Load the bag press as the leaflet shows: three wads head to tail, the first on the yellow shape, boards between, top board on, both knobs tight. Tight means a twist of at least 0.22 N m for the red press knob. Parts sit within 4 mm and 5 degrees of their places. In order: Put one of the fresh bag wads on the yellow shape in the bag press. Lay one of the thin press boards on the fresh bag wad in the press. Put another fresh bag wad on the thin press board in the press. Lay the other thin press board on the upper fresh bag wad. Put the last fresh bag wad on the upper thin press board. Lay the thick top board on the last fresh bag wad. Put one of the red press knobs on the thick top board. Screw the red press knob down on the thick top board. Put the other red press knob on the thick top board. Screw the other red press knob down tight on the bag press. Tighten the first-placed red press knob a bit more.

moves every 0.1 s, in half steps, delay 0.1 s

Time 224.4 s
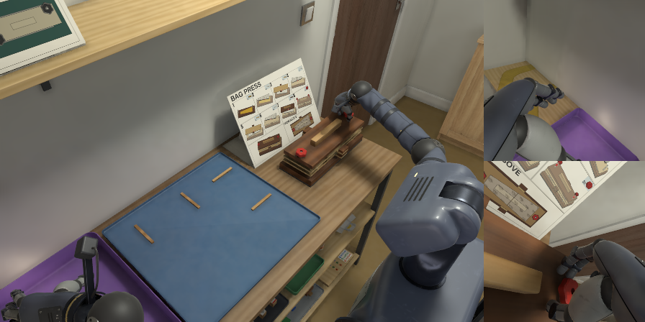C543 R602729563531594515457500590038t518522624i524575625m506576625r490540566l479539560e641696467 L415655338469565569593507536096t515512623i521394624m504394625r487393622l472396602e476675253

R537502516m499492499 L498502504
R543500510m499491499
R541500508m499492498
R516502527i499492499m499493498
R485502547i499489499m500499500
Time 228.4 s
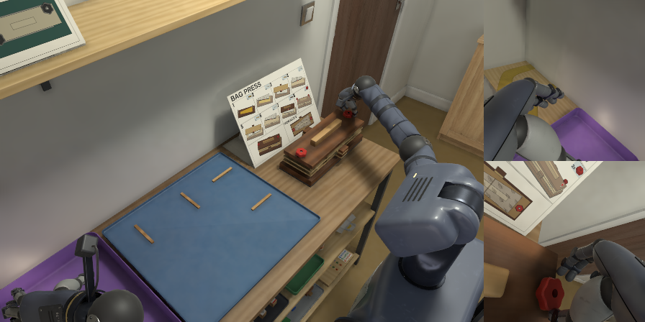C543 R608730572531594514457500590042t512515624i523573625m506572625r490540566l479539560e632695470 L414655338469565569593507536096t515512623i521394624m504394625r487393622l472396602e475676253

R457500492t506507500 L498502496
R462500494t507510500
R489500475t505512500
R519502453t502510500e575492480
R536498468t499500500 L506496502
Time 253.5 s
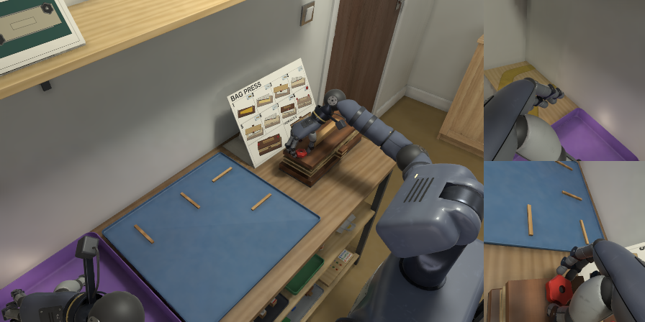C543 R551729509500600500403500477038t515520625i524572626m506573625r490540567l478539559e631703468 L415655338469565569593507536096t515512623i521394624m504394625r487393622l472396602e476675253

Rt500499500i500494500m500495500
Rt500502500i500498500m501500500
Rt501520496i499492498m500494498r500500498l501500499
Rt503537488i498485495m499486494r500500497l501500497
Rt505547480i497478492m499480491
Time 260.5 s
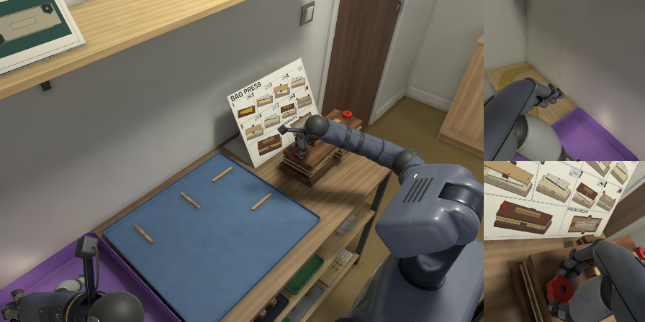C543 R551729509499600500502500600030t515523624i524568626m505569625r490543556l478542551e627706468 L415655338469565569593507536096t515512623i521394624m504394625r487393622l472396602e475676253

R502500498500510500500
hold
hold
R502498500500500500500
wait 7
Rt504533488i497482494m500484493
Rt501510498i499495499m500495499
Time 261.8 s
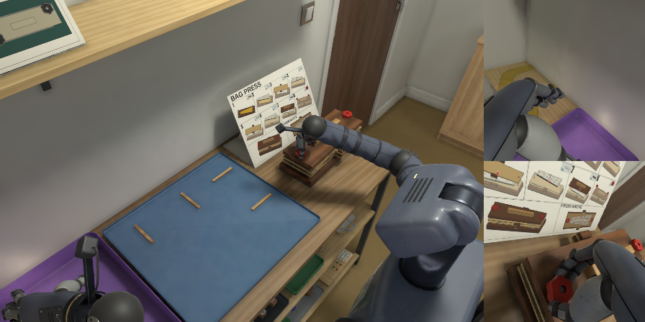C543 R551729509499600500509500600030t515523624i524568626m505569625r490543556l478542551e625707468 L415655338469565569593507536096t515512623i521394624m504394625r487393622l472396602e475676253

Rt500499500i500501500m500501500
Rt500498500i500502500m500502500
Rt500497500i500503500m500503500
R500500500t500496500i500504500m500504500r500500501
Rt500491499i500509499m500509500r500499502l500499501
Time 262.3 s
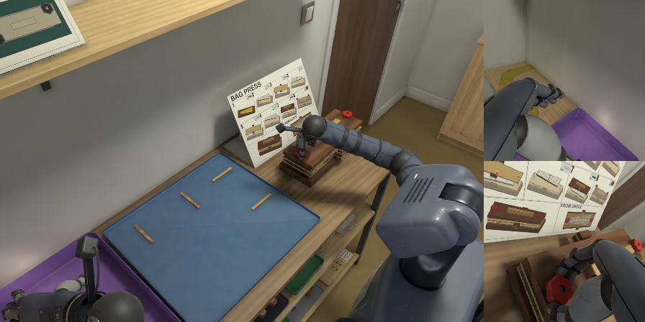C543 R551729509499600500508500600038t515520625i524572626m505572625r490543556l478542551e625707468 L415655338469565569593507536096t515512623i521394624m504394625r487393622l472396602e475676253

Rt500494500i500506500m501506500r500498506l501498505
Rt500498500m501503500r500499504l500498504
Rr500499506l501499506
R500500498500498500500t500502500r500499505
R500500498500486500500l501499504
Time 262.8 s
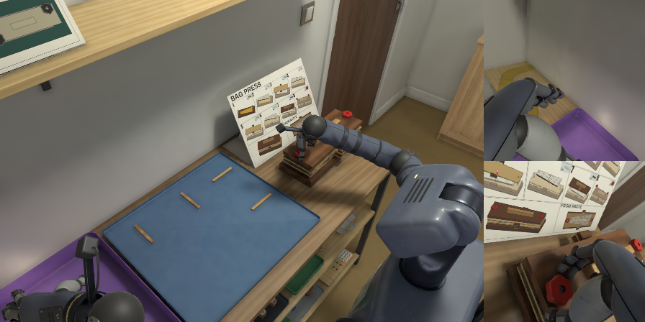C543 R551729509499600500508500600050t515514624i524579626m506579625r490541562l478540557e625707468 L415655338469565569593507536096t515512623i521394624m504394625r487393622l472396602e475676253

R502500498500474498500r500500502l500500502
R502500500500466500500r500500501l500500501
R500500500500464500500
R500498500500464500500
R500498500500464500500
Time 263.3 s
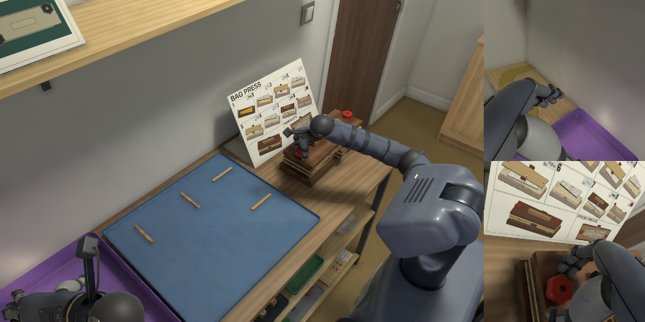C543 R551729509500600500481500598049t515515624i524579626m506579625r490540566l478539559e631705468 L415655338469565569593507536096t515512623i521394624m504394625r487393622l472396602e475676253

R500500500500462500500
R500500500500462502500
R502500502500464502500
R500500502500464500500
R500500500498464500500
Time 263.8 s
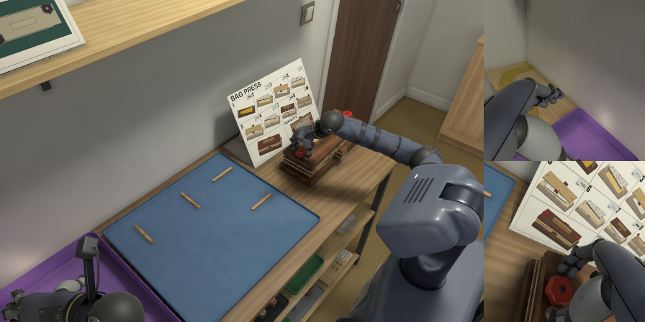C543 R551729509500600500447500585049t515515624i524579626m506579625r490540566l478539559e639702466 L415655338469565569593507536096t515512623i521394624m504394625r487393622l472396602e475676253

R500498500498464500500
R500498502500464502500
R500500502500464502500
R502500500500470500500
R500500500500476500500
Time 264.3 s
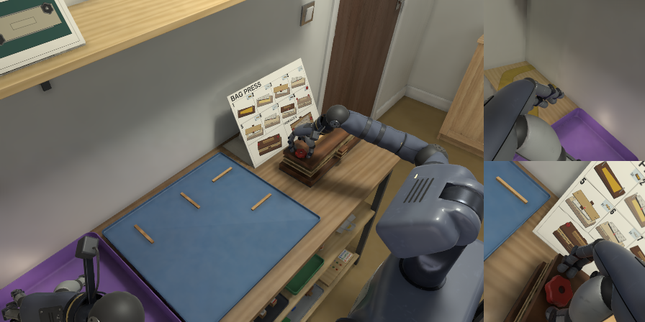C543 R551729509500600499421500562049t515515624i524579626m506579625r490540566l478539559e643700465 L415655338469565569593507536096t515512623i521394624m504394625r487393622l472396602e475676253

hold
hold
Rt500501500i500498500m500499500
Rt500505500i500494500m500495500
Rm500495500
Rt500505500i500493500m500495500
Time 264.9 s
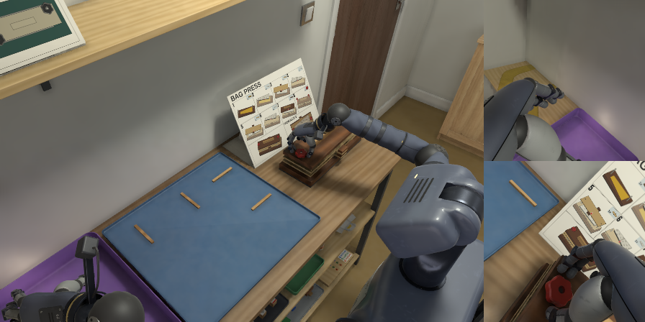C543 R551729509500600499417500556046t515516624i524576626m506577625r490540566l478539559e643700465 L415655338469565569593507536096t515512623i521394624m504394625r487393622l472396602e475676253

Rt500504500i500493500m500495500
Rt500499500i500493500m500495500
Rm500495500
Ri500498499m500494500
Rt501512498i499492498m500495498
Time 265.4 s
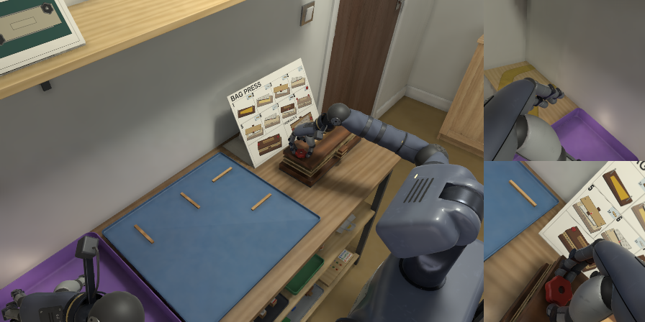C543 R551729509500600499417500556036t515519625i524569626m506570626r490540566l478539559e643700465 L415655338469565569593507536096t515512623i521394624m504394625r487393622l472396602e475676253

Rt502530492i498484495m500488495r500500497l501500498
Rt504544483i497476491m499481490
Rt503539486i497478493m499482492r500500497l501500497
Rt504540485i496477492m499481492r500500497
Rl501500498
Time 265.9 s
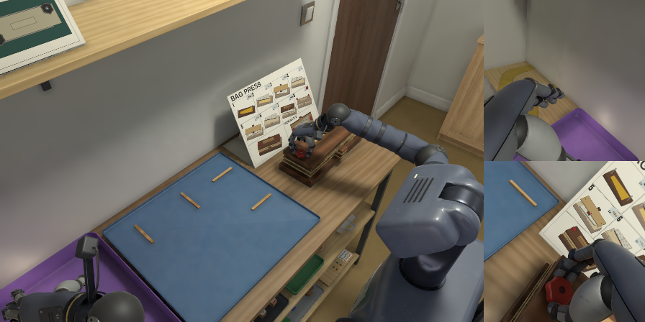C543 R551729509500600499417500556031t515521624i525566626m506568625r490540563l479539557e643700465 L415655338469565569593507536096t515512623i521394624m504394625r487393622l472396602e475676253

Rt504541483i496477491m499480491r500500497l500500498
Rt505542483i496476491l500500498
R502498500500506500500t505544481i496475490m500478490r500501497l500500498
R502498498500520500500l500501498
R502500498500528500500r500501498l500501498
R502500496500528500500r500501498l500501498
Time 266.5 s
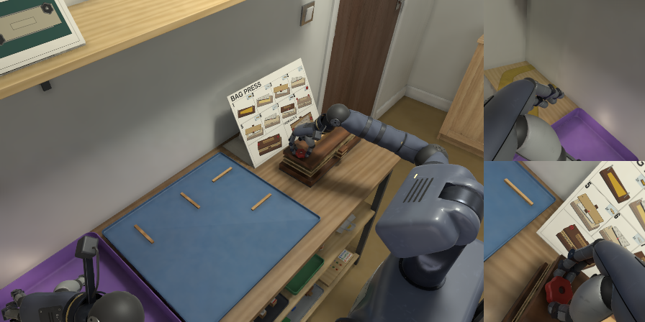C543 R551729509500600499421500561030t514522624i527566626m508568625r490541558l479540553e643700465 L415655338469565569593507536096t515512623i521394624m504394625r487393622l472396602e475676253

R502498498500530500500
R502500498500530500500t510544481m496476489l500501499
R502500498500522500500t511544481r499501499
hold
hold
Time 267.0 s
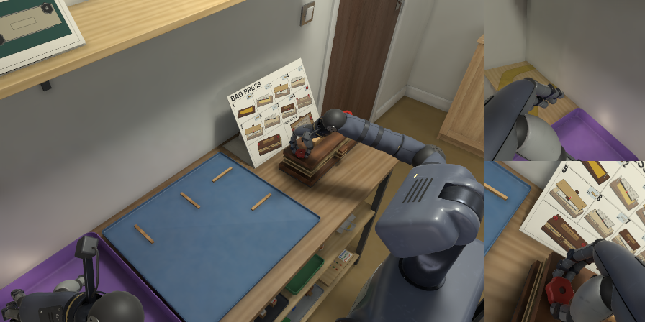C543 R551729509499600500439500580030t512522624i527565625m507569625r490542556l478541551e641701466 L415655338469565569593507536096t515512623i521394624m504394625r487393622l472396602e475676253

R502498498500502500500
R502500498500512500500t510544480i493475490r500501500
R502500498500522498500
R502500498500524498500
R502500496500524500500
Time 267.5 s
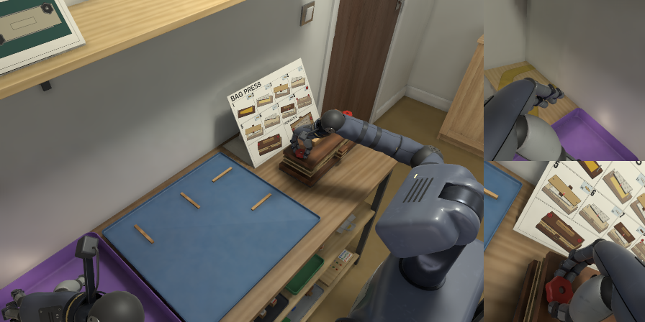C543 R551729509500600500447500585031t516522624i523567626m506568625r490543556l478541551e639702466 L415655338469565569593507536096t515512623i521394624m504394625r487393622l472396602e475676253

R502500496500516500500m499479490
hold
Rt503543481i498472489
hold
R500500496498500500500
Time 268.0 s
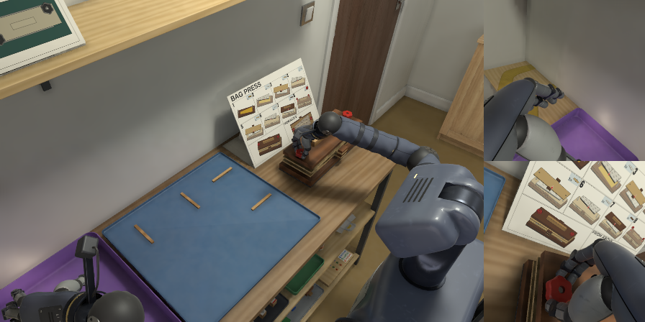C543 R551729509499600500458499591030t519523624i522568626m504567625r490543556l478541551e638703466 L415655338469565569593507536096t515512623i521394624m504394625r487393622l472396602e475676253

R500500496498508500500
R500498496500518500500t501543481e490496505
R500500496500520498500
R502500498500522500500
R502500498500522500500
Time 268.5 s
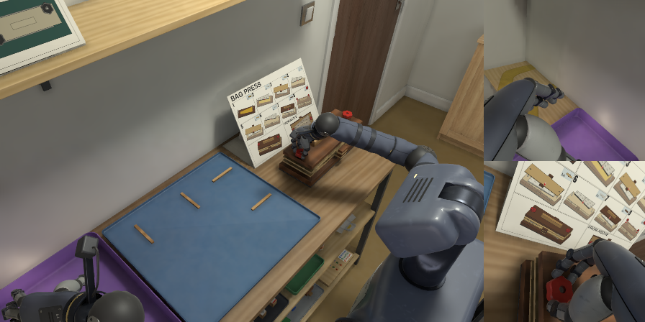C543 R551729509500600500468500595028t517523624i529564625m504568625r490543556l478541551e636703467 L415655338469565569593507536096t515512623i521394624m504394625r487393622l472396602e475676253

R502500498498520500500
R502500498498516500500m501477489
R502500498500510498500
R502500498500508498500
R502500498500508500500
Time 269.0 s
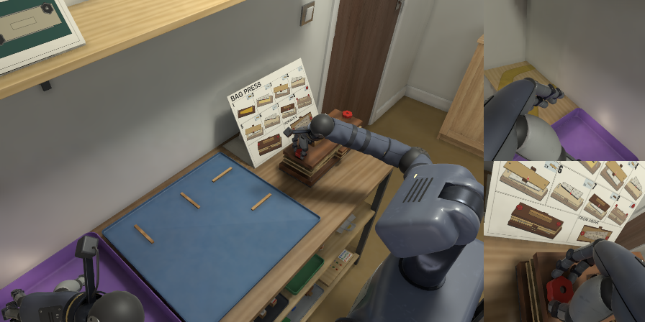C543 R551729509499600500483500599028t516523624i529564625m504568625r490543556l478541551e632704468 L415655338469565569593507536096t515512623i521394624m504394625r487393622l472396602e475676253

R504500498498508500500i491475488
R502500498498508500500
R504500498500514498500
R506500498500520498500
R506500498498522500500i498472489
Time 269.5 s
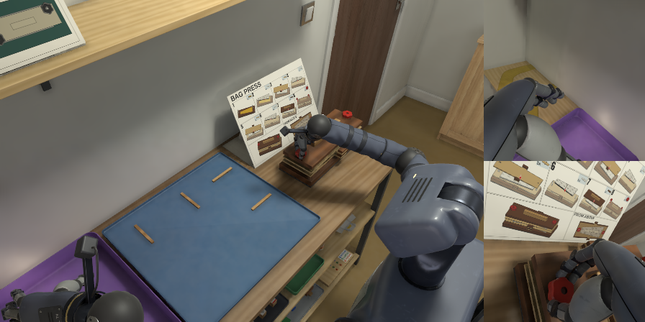C543 R550729509499600500493500600029t517523624i522567626m502568625r490543556l478541551e629705468 L415655338469565569593507536096t515512623i521394624m504394625r487393622l472396602e475676253

R506500496500520500500
R506500496500516498500t502542481
R502498498500500500500
R504498498
Rt501542482i502473490
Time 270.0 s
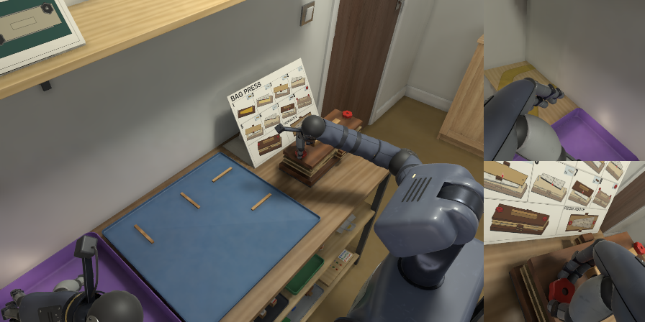C543 R550729510499600501506500600029t516523624i519567625m502568625r490543556l478541551e625707468 L414655338469565569593507536096t515512623i521394624m504394625r487393622l472396602e475676253

hold
hold
R502498500500500500500
Rt498542481i494476489
hold
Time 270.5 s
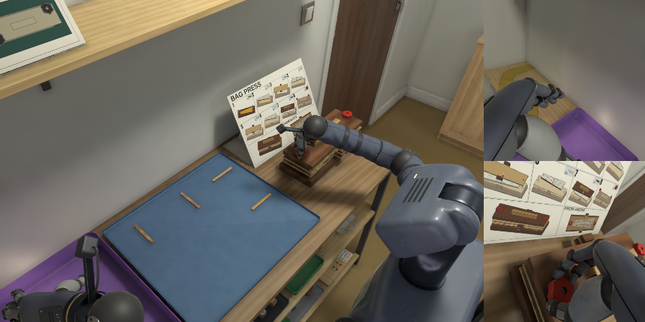C543 R550729510498600501505499600028t518523624i527563625m503568625r490543556l478541551e626707468 L415655338469565569593507536096t515512623i521394624m504394625r487393622l472396602e475676253

hold
hold
R502500500500500500500
hold
Rt499542481i490479490m503476489
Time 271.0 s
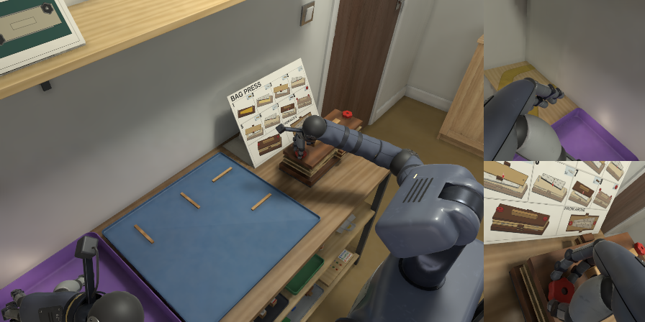C543 R550729509498600501505499600026t517523624i530560624m503568625r490543556l478541551e625707468 L415655338469565569593507536096t515512623i521394624m504394625r487393622l472396602e475676253

hold
Rt499529490i494485494m502482493
Rt502507499i506493499m495495499
R514498497t503499500i508499500m495501500 L506496500
R512500499t502498500i505501500m496502500 L506496502
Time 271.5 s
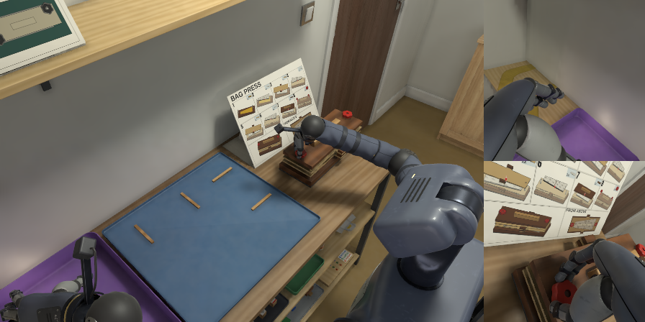C543 R549729510498600501505499600027t513523624i522562624m508569625r490543556l478541551e625707468 L414655338469565569593507536096t515512623i521394624m504394625r487393622l472396602e476676253

Rt500497499i503503499m499502499
Rt499496499i502506499m499504499r500499501l500500501
R500500500t498492500i499516500m500509500r500498503 L500498498
Rt498493501i496516501m501506501r500497504l501498505 L500500498
Rt499497501i496509501m502503500r500499506l501499503
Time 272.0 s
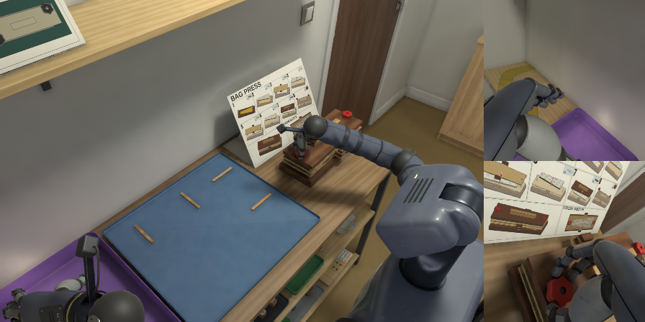C543 R551729510498600501505499600040t516517623i531569624m504575625r490542557l478541552e626707468 L415655338469565569593507536096t515512623i521394624m504394625r487393622l472396602e475676253

Rt499501501i495502501m502500500r500499505l501497504
R500498498500496500500r500500504l501498503
R502498498500484500500t500502500m501500500
R502498498500474500500r500500502
R502498498500468500500r500500502l500501501 L502498500
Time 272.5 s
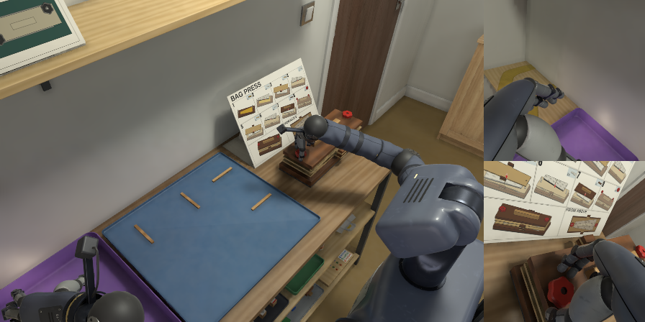C543 R550729509498600501500499600049t515514625i524578626m506578625r490540564l479538558e627706468 L415655338469565569593507536096t515512623i521394624m504394625r487393622l472396602e475676253

R502500498500466500500
R502500500500466500500l500501501
R500500500500466500500
R502500500500466500500l500500501
R502498500500466500500
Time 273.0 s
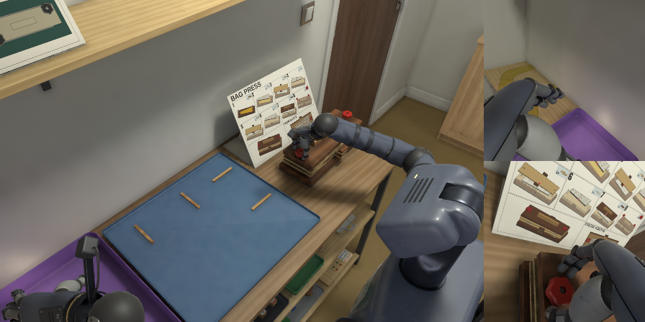C543 R551729509499600500468500595048t515515624i524578626m506578625r490540566l479539559e635704467 L415655338469565569593507536096t515512623i521394624m504394625r487393622l472396602e475676253

R502498500500466500500
R502500500500466500500
R502500500500466500500
R502500500500468500500
R500500500500474500500
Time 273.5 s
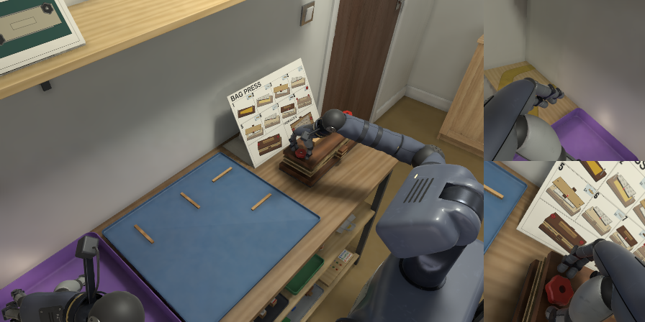C543 R551729509500600500441500581048t515515624i524578626m506578625r490540566l478539560e641700466 L415655338469565569593507536096t515512623i521394624m504394625r487393622l472396602e475676253

R500500500500480500500
hold
R500500500500498500500
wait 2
Rt500505500i500494500m500495500
hold
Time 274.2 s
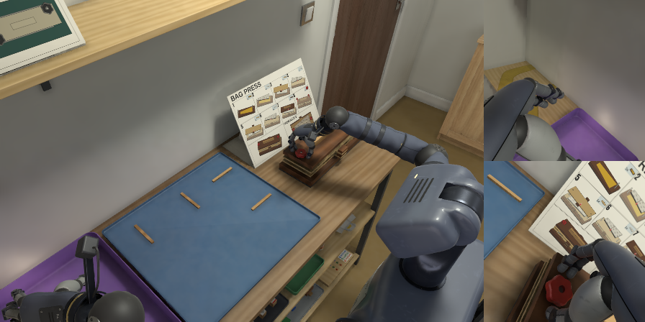C543 R551729509500600500427500569048t515515624i524578626m506578625r490540566l478539560e643700465 L415655338469565569593507536096t515512623i521394624m504394625r487393622l472396602e475676253

Rt500505500i500494500m500495500
Rt500504500i500494500m500495500
Rt500504500i500494500m500495500
Rt500499500i500494500m500495500
Rt500511498i499494499m500495499r500500499
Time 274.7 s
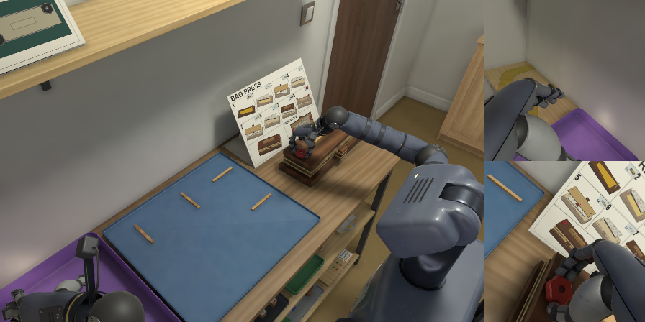C543 R551729509500600500428500569035t515521625i524570626m506571626r490540566l478539560e643700465 L415655338469565569593507536096t515512623i521394624m504394625r487393622l472396602e475676253

Rt502529491i498486495m499488495r500500497l501501498
R502500498t504544482i497479492m499481491
Rt505544481i497478492m499480491r500500497l501501497
Rt505544481i496476492m500478491r500500497
Rl500500498
Rt504543480r500500497l500500498
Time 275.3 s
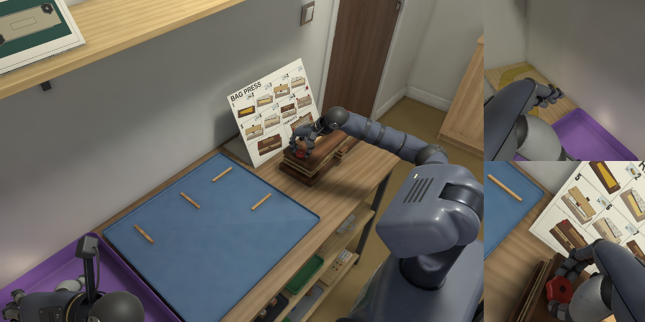C543 R551729509500600500428500569031t516523624i524569625m506569625r490540562l479540557e643700465 L415655338469565569593507536096t515512623i521394624m504394625r487393622l472396602e475676253

Rl500500498
Rr500501497l500501498
hold
Ri498475491r500501497l500501498
R502498500
hold
R502498500i496476491m498478490r500501499l500501498
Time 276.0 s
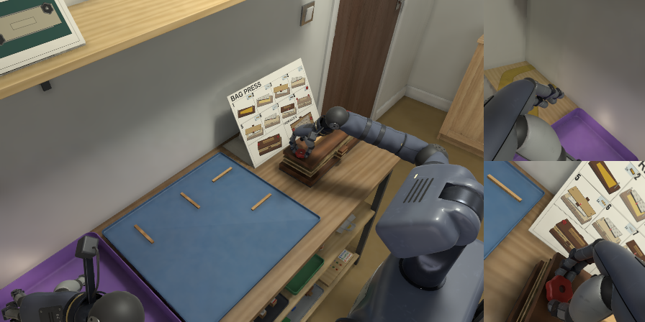C543 R551729509500600500428500569031t516524624i524569626m507570625r490541558l478541553e643699465 L415655338469565569593507536096t515512623i521394624m504394625r487393622l472396602e475676253

hold
hold
R502498500500512500500r499501499
R502498500500526500500
R502498500500530500500
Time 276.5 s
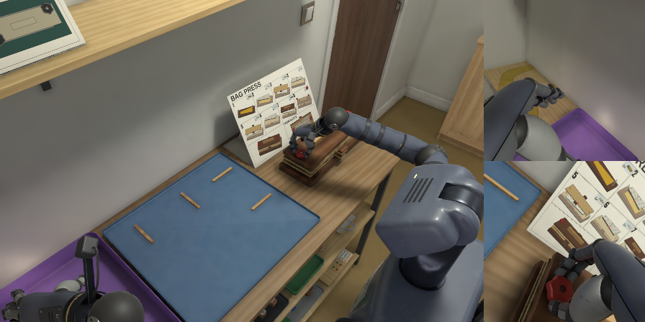C543 R551729509500600500432500573030t514524624i525568625m505570625r490542556l478542550e643700465 L415655338469565569593507536096t515512623i521394624m504394625r487393622l472396602e475676253

R502498500500532500500
R504498502500532500500
R504498502500530498500t511542481m500475489
R504498502500520498500
R504498502t514542481
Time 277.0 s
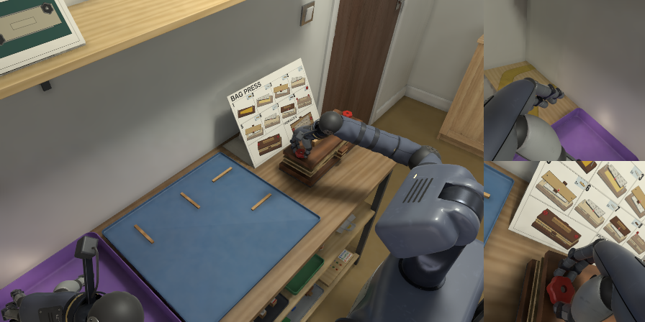C543 R551729509500600500454500589029t508525623i526567625m506571625r489543556l478542550e639702466 L415655338469565569593507536096t515512623i521394624m504394625r487393622l472396602e475676253

hold
Rt516542481
R502500500500500500500
hold
Rt517543480i494477491
hold
R500500500500500500500
hold
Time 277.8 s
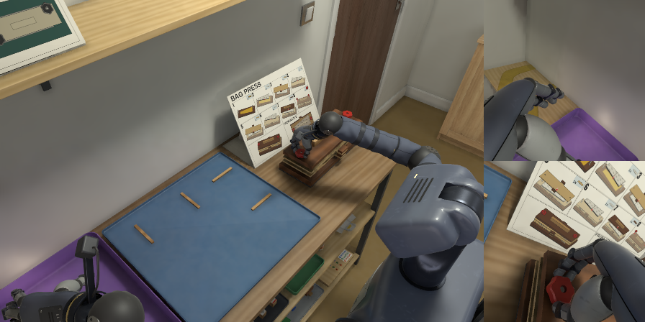C543 R551729509500600500454500589029t510525624i526567625m507571625r489543556l478542550e638702466 L415655338469565569593507536096t515512623i521394624m504394625r487393622l472396602e475676253

Rt517543479
hold
Rt517542481m499476490
Rt507521494i497489497m499488496
Rt498500500i500501500m500499500
Rt498499500i500502500m500501500
R502500500t499498500i500503500m500503500
Rt500497500i500503500m500503500
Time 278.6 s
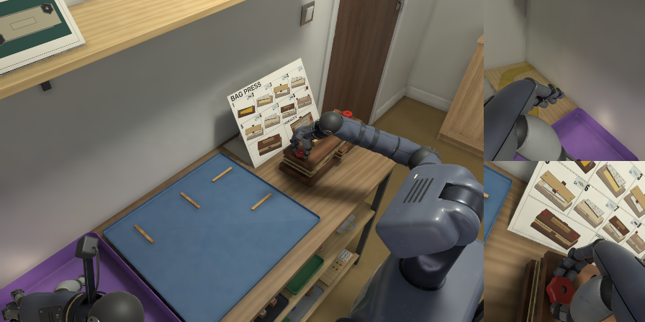C543 R551729509500600500453499588034t511522624i526568625m507573626r489543556l478542550e638702466 L415655338469565569593507536096t515512623i521394624m504394625r487393622l472396602e475676253

Rt501491500i499508500m500508500r500499502l500498502
Rt503492500i498510500m500508500r500499503l500499503
Rt503495500i498506500m500503500r500498507l501498506
Rt503500500m500498500l501499503
Rl501498504
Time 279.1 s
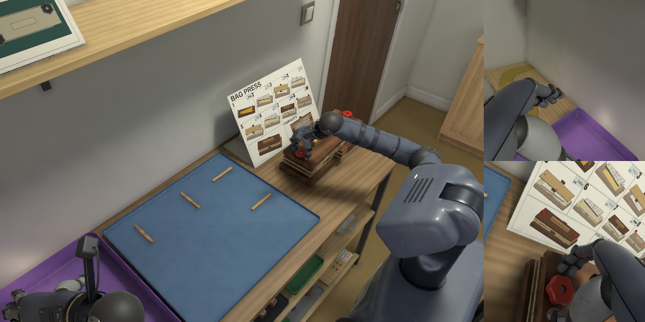C543 R551729509500600500454500589051t513514624i525579625m507581626r490541559l478541554e638702466 L415655338469565569593507536096t515512623i521394624m504394625r487393622l472396602e475676253

Rr500500502l501499503
Rr500500502
Rr500500502
Rr500500502l500500501
Rl500500501
hold
R500500500500498500500t500501500m500499499
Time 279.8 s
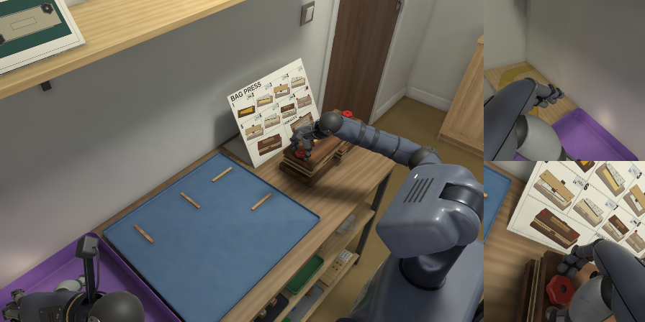C543 R551729509500600500454500589048t515515624i524578625m507578626r490540566l479539559e638702466 L415655338469565569593507536096t515512623i521394624m504394625r487393622l472396602e475676253

R502498500500490500500t501507500i499497500m500496499
R504498502500480500500t500501500i499500500m500499500
R502498502500470500500t500508499i499496499m500496499r500500499l500501499
R500498502500468500500t500498500i501500500m500501500r500500501l500500501
R500498502500472500500i501500500
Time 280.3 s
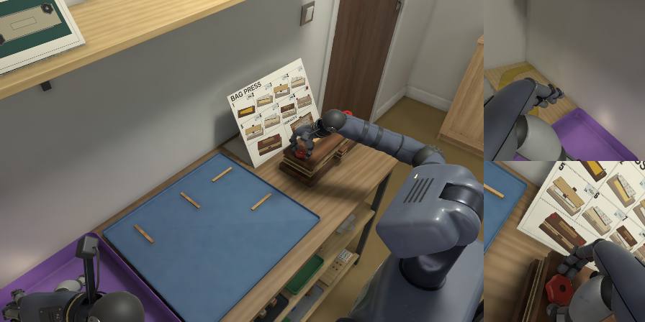C543 R551729509500600500439500579040t515520624i523576625m507575625r490540565l478539559e641701466 L415655338469565569593507536096t515512623i521394624m504394625r487393622l472396602e475676253

R500500500500478500500i500501501r500500501l501500501
R500500500500488500500
hold
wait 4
R500502498
hold
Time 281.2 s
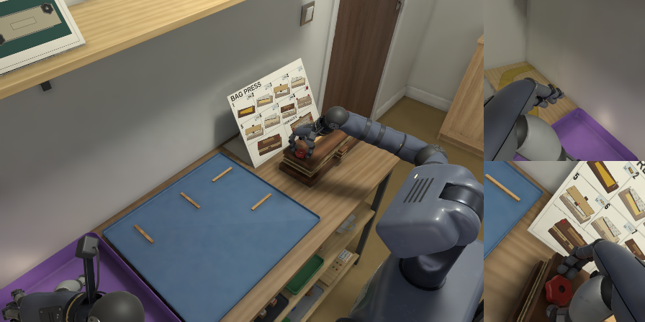C543 R551729509500600500429500570044t515517624i523576626m507576625r490540566l479539560e642700465 L415655338469565569593507536096t515512623i521394624m504394625r487393622l472396602e475676253

R500500500
hold
Rt500501500i500498499
Rt500505500i500494499m500496500
Ri500495500
Rt500504500i500496500m500496500
Rt500504500i500496500m500496500
